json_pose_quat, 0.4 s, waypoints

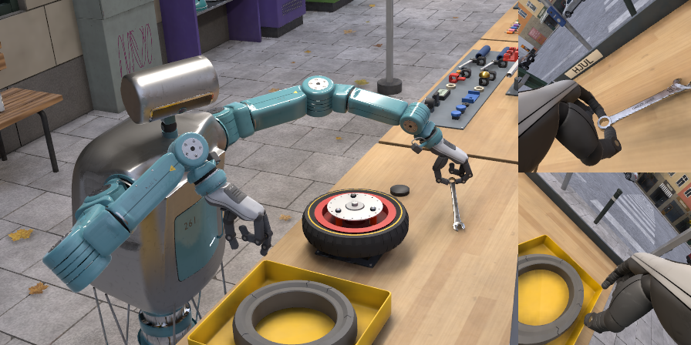R 447 -259 272, 0 0 -100, 100 -1 0, 32, tips 16 15 124, 15 79 126, 6 44 74. L 664 511 65, 0 0 -100, -94 -33 0, 6, tips 20 -30 108, 19 -59 107, 6 -45 63. Base. Camera 1066 -1296 1020, -44 78 -44, 89 45 -8
{"right": {"position": [0.447, -0.259, 0.272], "rotation": [0.000, 0.710, 0.704, 0.001], "gripper": 0.032, "thumb": [0.016, 0.015, 0.124], "index": [0.015, 0.079, 0.126], "middle": [0.006, 0.044, 0.074]}, "left": {"position": [0.664, 0.511, 0.065], "rotation": [0.000, -0.816, 0.578, 0.001], "gripper": 0.006, "thumb": [0.020, -0.030, 0.108], "index": [0.019, -0.059, 0.107], "middle": [0.006, -0.045, 0.063]}, "base": [0.000, 0.000, 0.000]}

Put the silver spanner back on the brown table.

{"right": {"position": [0.448, -0.259, 0.271], "gripper": 0.031}, "left": {"position": [0.658, 0.528, 0.015], "rotation": [0.001, -0.817, 0.577, 0.001], "gripper": 0.000, "thumb": [0.019, -0.034, 0.106], "index": [0.020, -0.054, 0.104]}}
